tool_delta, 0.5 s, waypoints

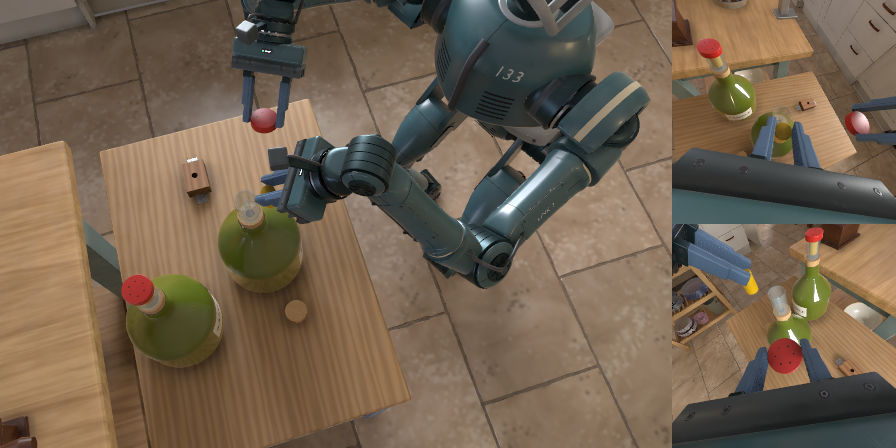R -112 808 505, -14 66 -74, -98 0 18, 44. L -96 776 358, -69 71 16, 23 0 97, 23. Base. Camera 1144, 1 93 36, 100 -1 0

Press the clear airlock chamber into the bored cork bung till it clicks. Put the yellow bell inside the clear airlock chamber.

R500501501500500500491 L514500515500500500494 B500500500
